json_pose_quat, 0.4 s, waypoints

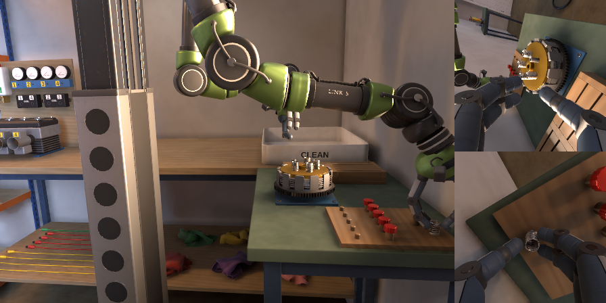R 621 -218 889, 0 0 -100, -92 40 0, 17, tips 0 -17 145, 12 17 146, -12 16 147. L 362 173 1015, 9 -87 -48, -20 46 -87, 21, tips 0 20 145, 12 -18 146, -12 -18 146. Base. Camera 296 -873 1167, -13 97 -20, 99 12 -3
{"right": {"position": [0.621, -0.218, 0.889], "rotation": [0.002, -0.550, 0.835, 0.000], "gripper": 0.017, "thumb": [0.000, -0.017, 0.145], "index": [0.012, 0.017, 0.146], "middle": [-0.012, 0.016, 0.147]}, "left": {"position": [0.362, 0.173, 1.015], "rotation": [0.012, 0.110, -0.853, 0.510], "gripper": 0.021, "thumb": [0.000, 0.020, 0.145], "index": [0.012, -0.018, 0.146], "middle": [-0.012, -0.018, 0.146]}, "base": [0.000, 0.000, 0.000]}

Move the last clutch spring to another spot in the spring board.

{"right": {"position": [0.621, -0.218, 0.890], "gripper": 0.000, "index": [0.012, 0.013, 0.147], "middle": [-0.012, 0.012, 0.146]}, "left": {"middle": [-0.012, -0.017, 0.146]}}
